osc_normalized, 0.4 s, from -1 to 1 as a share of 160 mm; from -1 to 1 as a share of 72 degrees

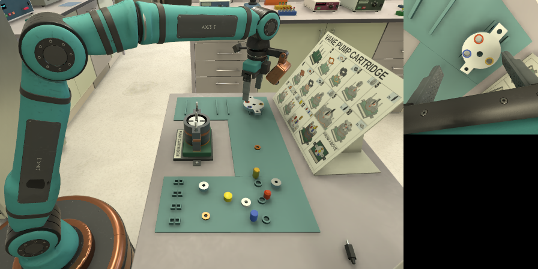R 780 355 81, -1 0 -100, 56 83 0, 94. Camera 609 -406 496, -1 78 -63, 100 0 -1

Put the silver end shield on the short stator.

[0.028, 0.027, -0.093, -0.002, -0.002, -0.013, -0.71]
